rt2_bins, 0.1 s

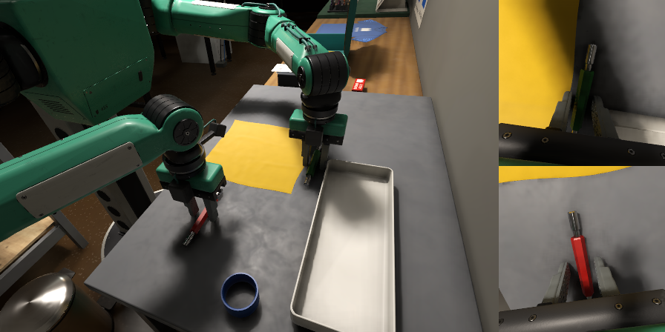R 510 -233 15, 0 0 -100, 100 2 0, 35. L 685 -16 13, -1 0 -100, 100 2 -1, 28. Camera 767 -495 417, -36 67 -65, 92 39 -10

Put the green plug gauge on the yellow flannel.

0 128 128 126 128 128 127 174 128 128 126 128 128 128 190
